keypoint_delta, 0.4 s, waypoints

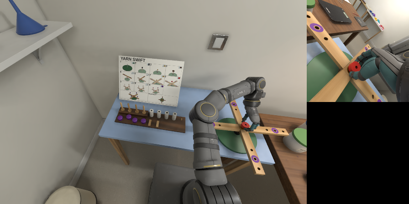R 477 566 324, 0 100 0, 4 0 -100, 28, tips 13 19 104, 18 59 105, 3 59 105. Base. Camera 683, 0 76 65, 100 0 0

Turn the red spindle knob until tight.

R500499499485501501515501498t499499500i500502500m500502500 B500500500
